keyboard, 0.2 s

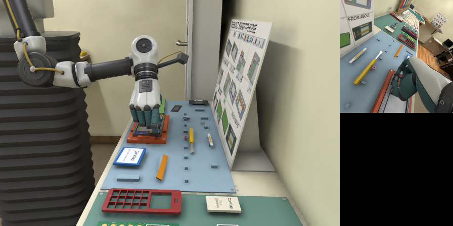R -33 287 661, 13 99 -1, -4 -1 -100, 10, tips 18 29 107, 18 64 108, 7 44 65, -10 41 59, -21 41 53. Base. Camera 1132, 0 34 94, 100 0 0

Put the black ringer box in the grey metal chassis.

> f1 x10
